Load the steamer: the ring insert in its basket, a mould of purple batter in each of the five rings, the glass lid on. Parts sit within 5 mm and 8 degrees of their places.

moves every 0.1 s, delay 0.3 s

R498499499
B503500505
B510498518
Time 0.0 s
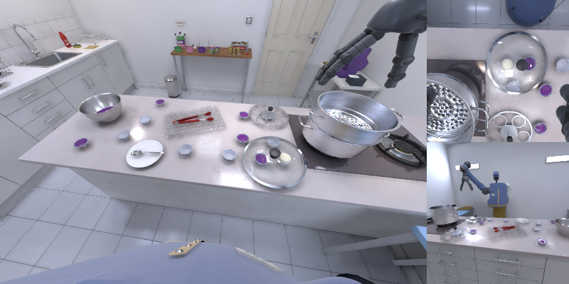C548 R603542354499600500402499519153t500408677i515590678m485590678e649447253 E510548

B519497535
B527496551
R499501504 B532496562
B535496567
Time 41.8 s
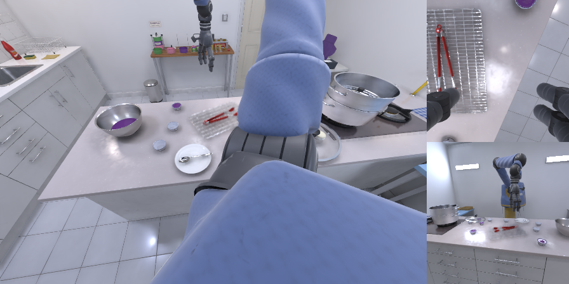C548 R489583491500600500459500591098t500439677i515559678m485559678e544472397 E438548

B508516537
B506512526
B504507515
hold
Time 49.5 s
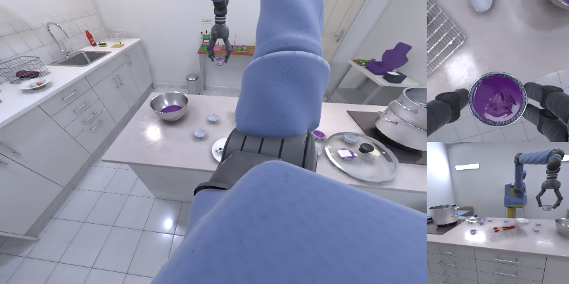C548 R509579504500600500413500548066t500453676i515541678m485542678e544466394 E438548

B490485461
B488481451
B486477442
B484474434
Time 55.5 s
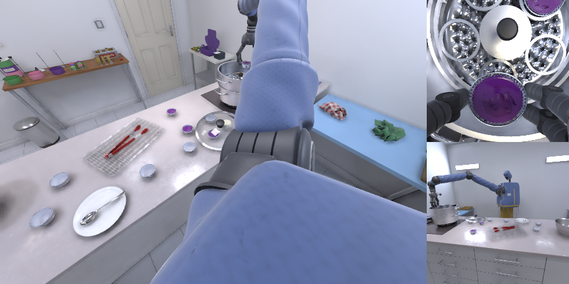C548 R559600527500600500410500543066t500453676i515541678m485542678e549492408 E438548

R500519497
R500514497
R500511497
R500505497
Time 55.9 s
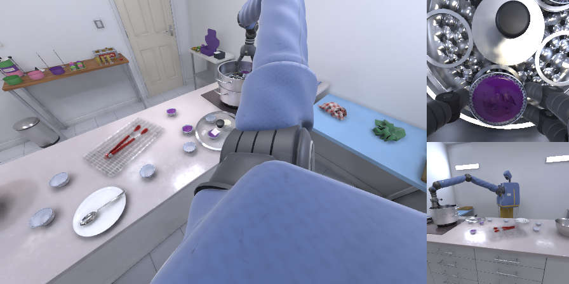C548 R559611527500600499410500543066t500453676i515541678m485542678e552498410 E438548

R500500498
hold
hold
hold
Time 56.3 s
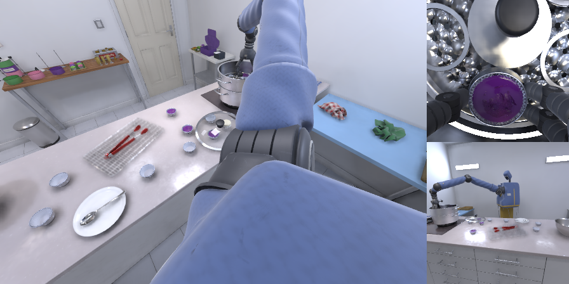C548 R559615527500600500410500543066t500453676i515541678m485542678e553500410 E438548

hold
R500497497
hold
hold
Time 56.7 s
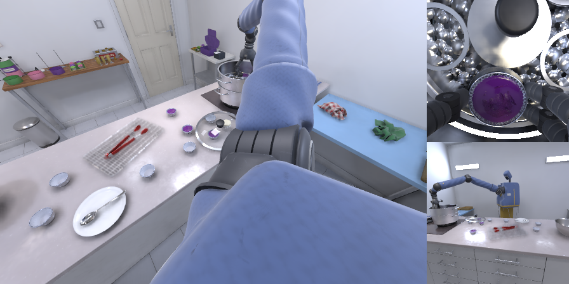C548 R559615527500600500410500543066t500453676i515541678m485542678e553500411 E438548

R500498497t500508499i500494499m500494499
R500499497t500503500i500497500m500497500
Rt500499500i500501500m500501500
Rt500498500i500502500m500502500
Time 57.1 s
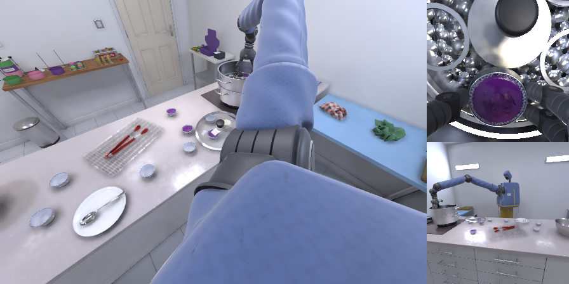C548 R559615527500600500410500543066t500453676i515541678m485542678e553500410 E438548

Rt500497500i500503500m500503500
R500497498t500496500i500504500m500504500
R500490498t500491500i500512500m500511500
R500480497t500488500i500516500m500515500
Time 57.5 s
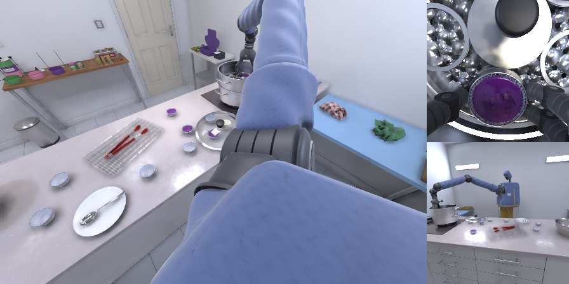C548 R559615527500600500410500543070t500451677i515543678m485544678e553500410 E438548

R500466497t500491500i500513500m500512500
R500455497t500496500
R500447497500499500500i500502500e480485498
R497445495500497500500e480483497
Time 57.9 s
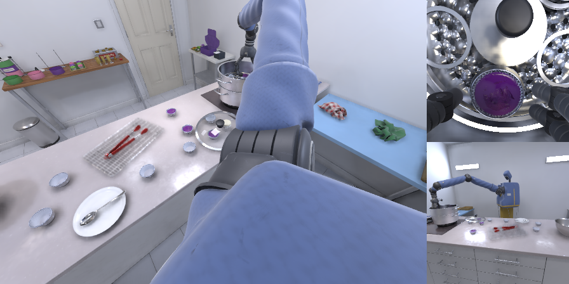C548 R559608527500600500410500543095t500440677i515558678m485557678e552496409 E438548

R488452485500492499500
R478465474500487500500
R470481464499485500500
R466492459499485500500
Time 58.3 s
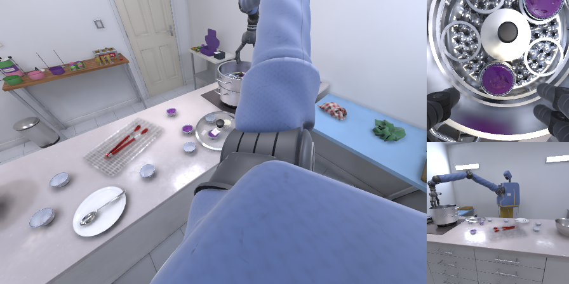C548 R557587525500600500407500538098t500439677i515559678m485559678e548483404 E438548

R463499458499485500500
R462500459499484500500
R462499459499484500500
R462499458500485501500e501482485
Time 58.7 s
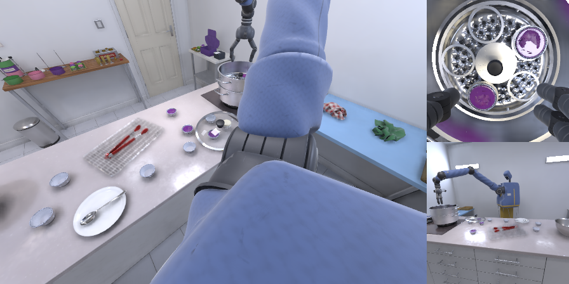C548 R543582510500600500401500517098t500439677i515559678m485559678e553468394 E438548

R462498458500485501500e500483485
R463498458499484501500
R462498458499484500500
R462499459499485501500
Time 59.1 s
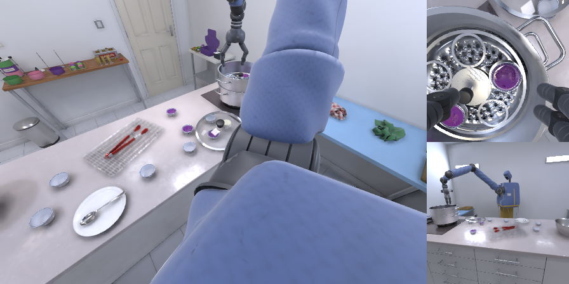C548 R526582493500600501400500494098t500439677i515559678m485559678e555457384 E438548

R462498459499485501500e503494494
R463499459499484501500e509501498
R462499458499484500500e514508503
R462500458499485500500e511509505
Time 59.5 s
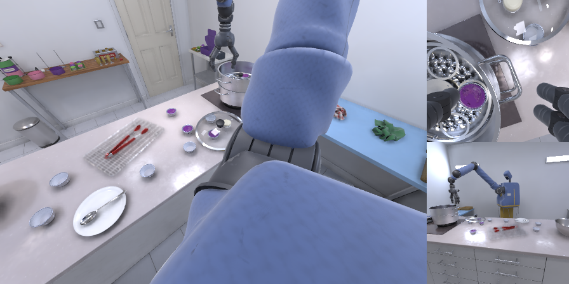C548 R510582477500600501404501471098t500439677i515559678m485559678e556450378 E438548

R462502459499485501500e511512508
R463506460499485501500e505511509
R464513460499484500500
R465518461499484500500
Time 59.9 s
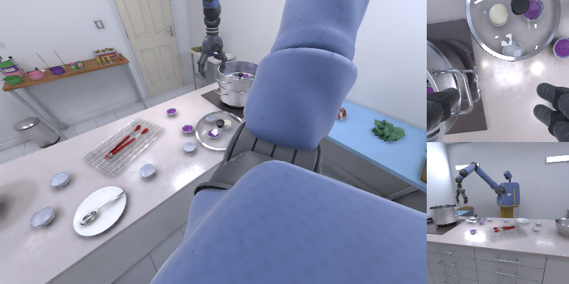C548 R494583460500600501414501450098t500439677i515559678m485559678e561452377 E438548

R466524463500485501500
R468529465499485501500
R470531467499484501500
R471532468500484501500e478511517
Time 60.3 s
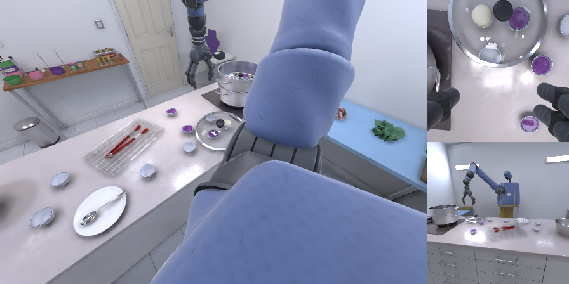C548 R479591444501600501427501431098t500439677i515559678m485559678e558453380 E438548

R472533468500485501500
R474535469500485500500
R478538474500487501500
R482541479499490501500
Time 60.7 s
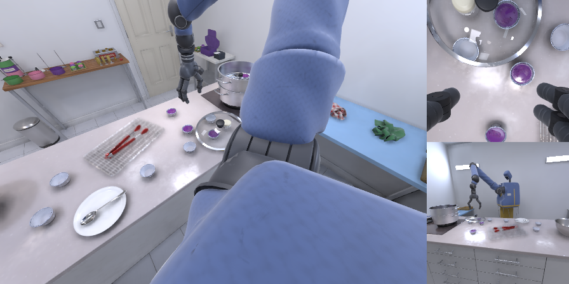C548 R465607429501600500447501415098t500439677i515559678m485559678e549457386 E438548

R487543485499494501500e479525522
R492544490e480526522
R496543493e485529522
R499540496e489529521
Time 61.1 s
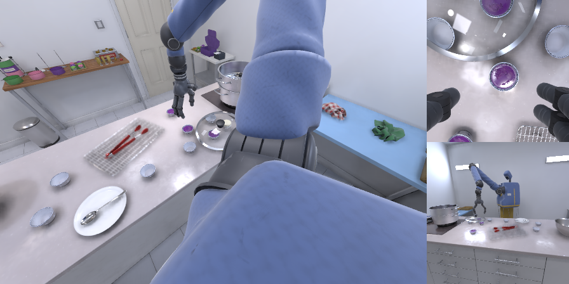C548 R458623422501600500458500409098t500439677i515559678m485559678e538464395 E438548

R500532498e491524516
R501521499
R501509499
hold
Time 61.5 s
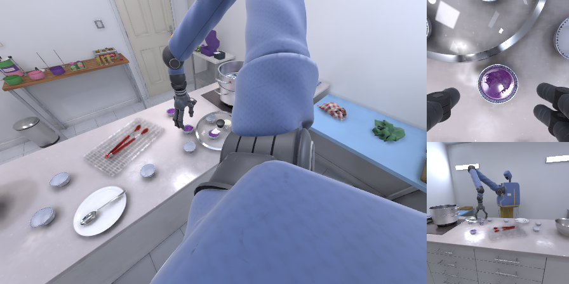C548 R457641421501600499458500409098t500439677i515559678m485559678e532474402 E438548

hold
hold
R500499499
R500502499t500506500i500495500m500495500
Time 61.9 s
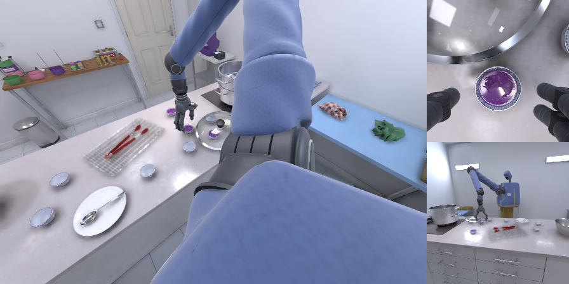C548 R457643421500600500458500409098t500439677i515559678m485559678e532476403 E438548

R500506498
R500511498m500495500
R500516498i500495500m500495500
R500518498t500501500i500495500m500495500
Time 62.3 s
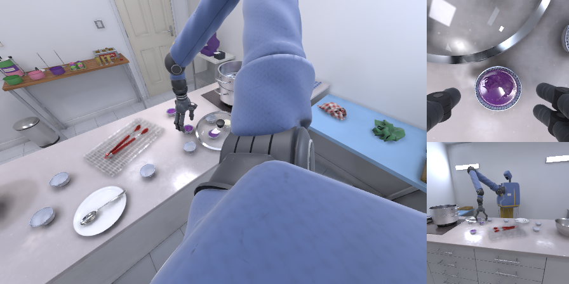C548 R457645421500600500458500409089t500444677i515556678m485555678e531477404 E438548

R500514499t500504500i500495500m500495500
R500508498i500495500m500495500
Rt500505500i500495500m500495500
Rt500505500i500495500m500495500
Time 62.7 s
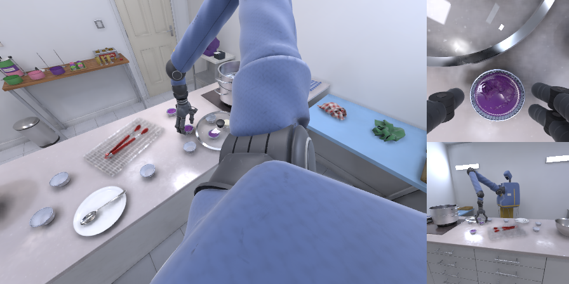C548 R457652421500600500458500409083t500446677i515551678m485551678e529482407 E438548

Rt500505500i500495500m500495500
Rt500505500i500495500m500495500
Rt500505500i500495500m500495500
Rt500501500i500495500m500495500
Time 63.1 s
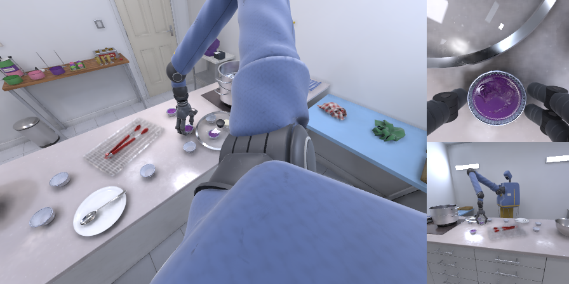C548 R457652421500600500458500409071t500452677i515546678m485545678e528483407 E438548

Rt500502500i500499500m500499500
Rt500505499i500497499m500497499
Rt500509499i500495499m500496499
R500495499m500495499
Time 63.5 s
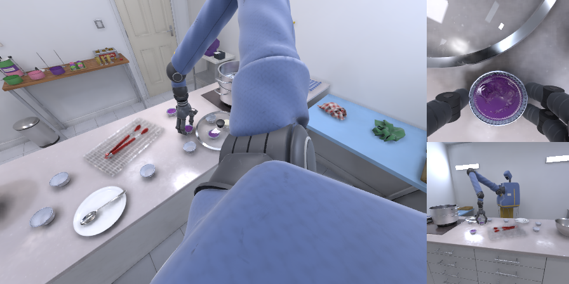C548 R457653421500600500458500409067t500453677i515543678m485542678e528483407 E438548

R500488499t500509499i500494499m500494499
R501476499i500493499
R501463498e510479488
R500453498e511473484
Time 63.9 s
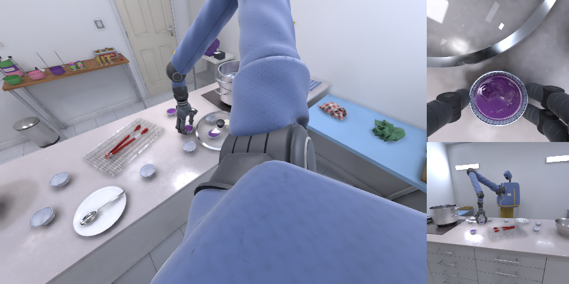C548 R457650421500600500458500409065t500455677i515543678m485542678e529482406 E438548

R500448499e513472481
R500449499e514474481
R500451499e512476482
R500459499e508481485
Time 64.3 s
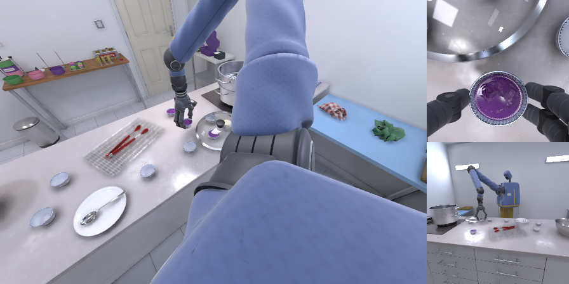C548 R457634421500600500458500409065t500455677i515543678m485542678e535471399 E438548

R500471499
R500483499
hold
hold
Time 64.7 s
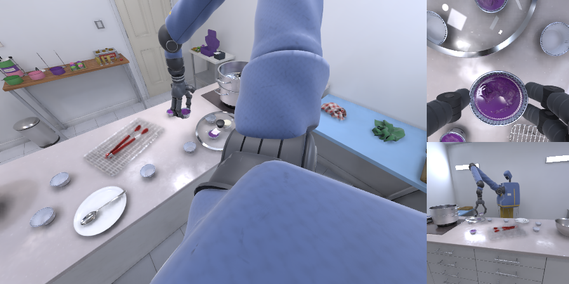C548 R457616421500600500458500409065t500455677i515543678m485542678e540461392 E438548

R501499498
hold
R504495500501501500500
R509491504501503500500
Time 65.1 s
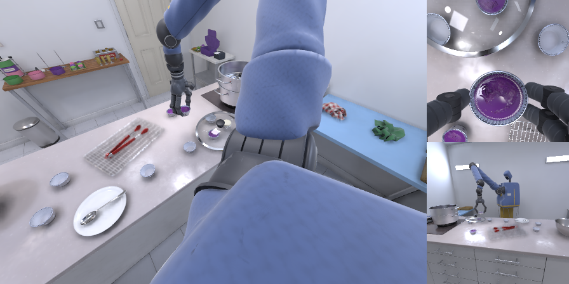C548 R457615421500600500458500409065t500455677i515543678m485542678e540460391 E438548

R517483510500507500500
R527475517500511500500
R534469522500513500500
R537466524500515500500e529492484
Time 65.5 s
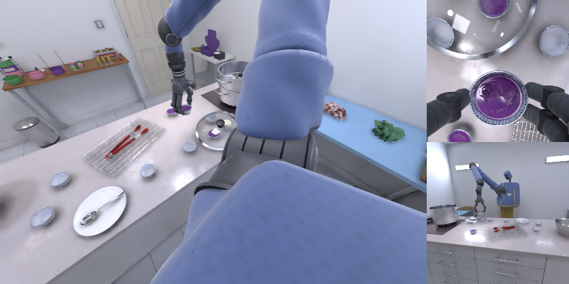C548 R462611424500600500452500412065t500455677i515543678m485542678e545459390 E438548

R538465525500515499500e525490483
R538465525501515499500e523491484
R538465526501516499500e521492485
R539466526500516499500e517493486
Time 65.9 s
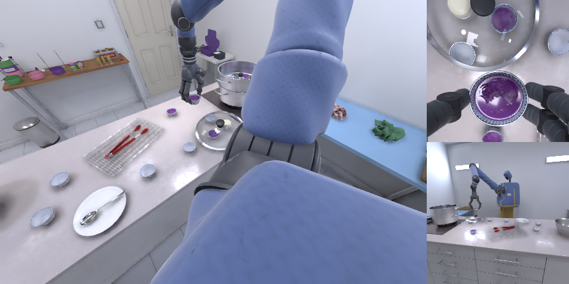C548 R475599434499600500437499423065t500455677i515543678m485542678e558456382 E438548

R541469527500515499500e514495487
R542473528501515499500e512497490
R543478529501515499500e511500494
R545484530500516499500e509502499
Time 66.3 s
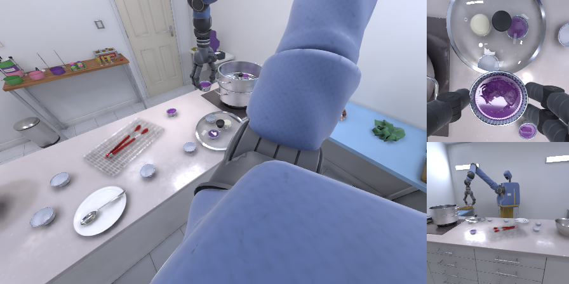C548 R492586446499600500421499439065t500455677i515543678m485542678e568452375 E438548

R546490530500516499500e508506503
R547494531501515499500e507509505
R547497531501515499500e506511507
R547498531501515499500e504512510
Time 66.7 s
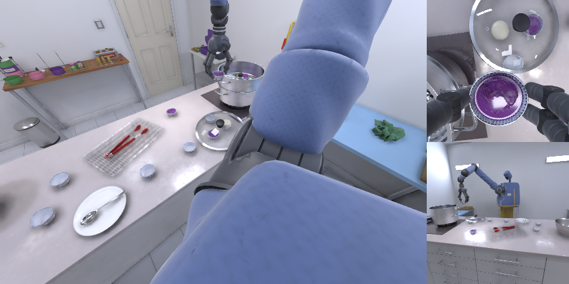C548 R510580459500600500409500459065t500455677i515543678m485542678e573453372 E438548

R547498531501515499500e503513512
R547498531501515499500e502514513
R545501530501515499500e501516515
R542505528501513499500e500518517
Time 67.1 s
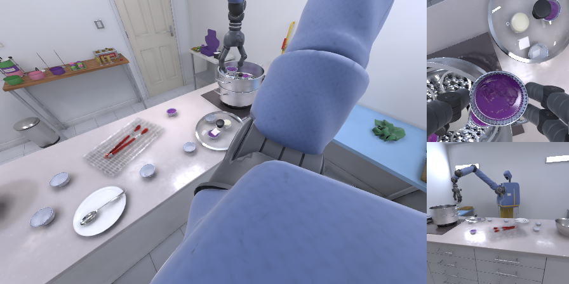C548 R533579474500600500402500483065t500455677i515543678m485542678e577456373 E438548

R532510521501509499500e500519517
R519514511e501517515
R508512503501501499500e500513511
R502505499e499508508
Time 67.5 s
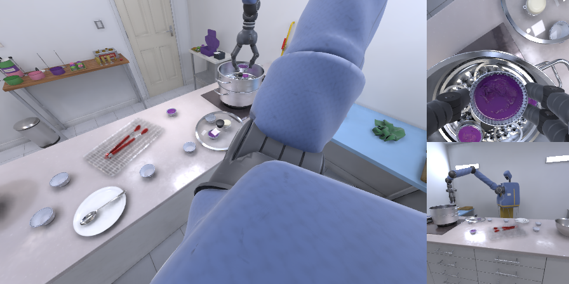C548 R548583485500600500400500499065t500455677i515543678m485542678e578462378 E438548

Re497506506
hold
hold
hold
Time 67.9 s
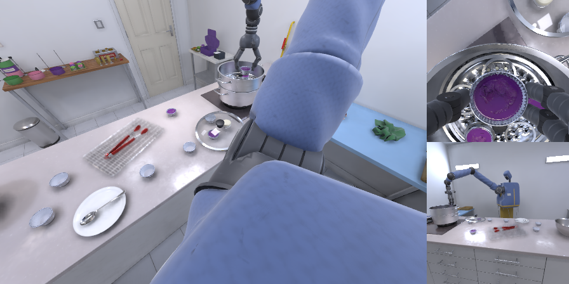C548 R549586486501600500400501499065t500455677i515543678m485542678e579464379 E438548

hold
R500498499
R500498499
hold
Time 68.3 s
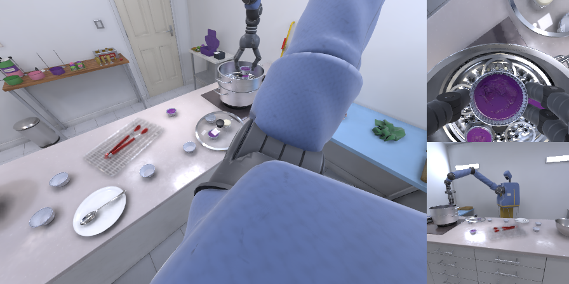C548 R549586486501600500400501499065t500455677i515543678m485542678e579464379 E438548

hold
R500506498500500501500
R500515497
R500527498
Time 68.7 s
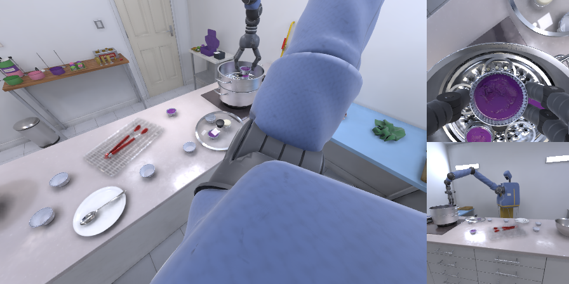C548 R549586486501600500400501499065t500455677i515543678m485542678e579464379 E438548

R500535498
R500539498
R501536498
R500528498
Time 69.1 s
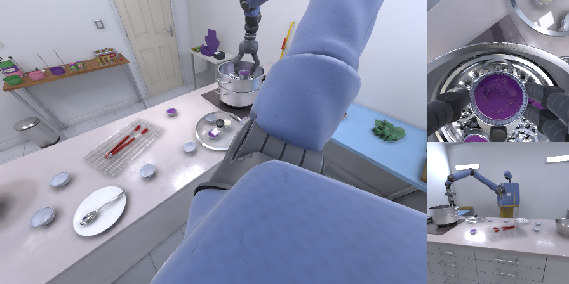C548 R549599486500600500400500499065t500455677i515543678m485542678e581470383 E438548

R500520497
R500515497e498513510
R501512498
R501506499
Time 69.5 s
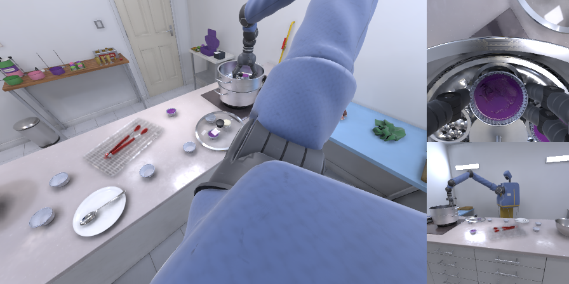C548 R549610486500600500400500499065t500455677i515543678m485542678e584477386 E438548

hold
hold
R500498498
hold
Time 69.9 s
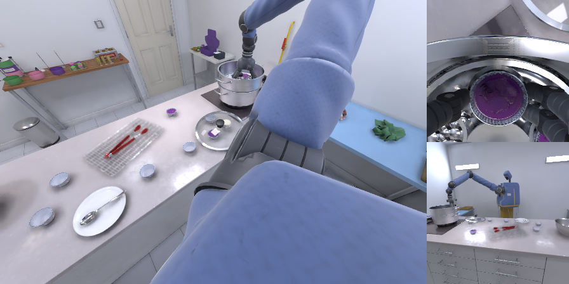C548 R549614486500600500400500499065t500455677i515543678m485542678e584479388 E438548

hold
R500499498t500504500i500497500m500497500
R500500498t500501500i500500501m500500501
Rt500499500i500502500m500502500
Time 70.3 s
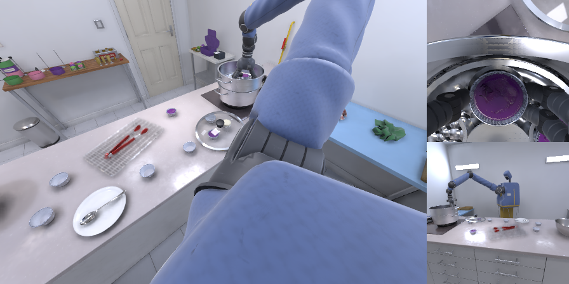C548 R549614486500600500400500499065t500455677i515543678m485542678e584479388 E438548

Rt500497500i500503500m500503500
Rt500496500i500504500m500504500
R501498499t500492500i500509500m500508500
R501490499t500484500i500515500m500515500
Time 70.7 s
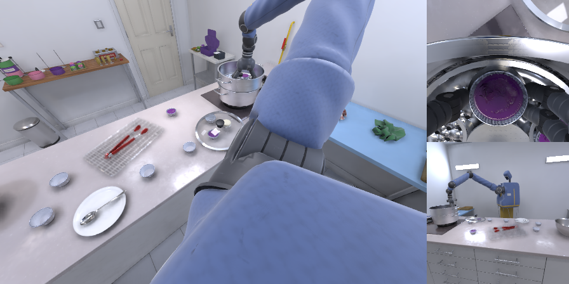C548 R549614486500600500400500499069t500453677i515544678m485544678e584479388 E438548

R501480498t500488500i500512500
R500465498t500494500
R500453498500501500500
R499446498
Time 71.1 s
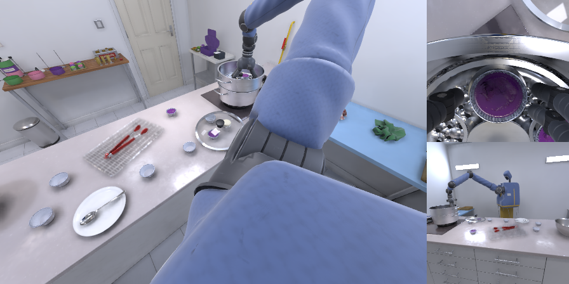C548 R549611486500600500400500499096t500439677i515557679m485556678e584477386 E438548

R496446498500502500500
R482455496500505500500e482484498
R464468494499508500500e480490504
R452484492499509500500e480499511
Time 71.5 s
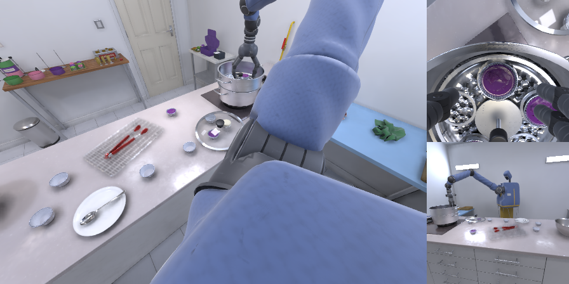C548 R548591486500600501400500501099t500438677i515559678m485559678e581467381 E438548

R446495491500509500500
R445499490500509500500
R445498490500509501500
R446498490500509501500
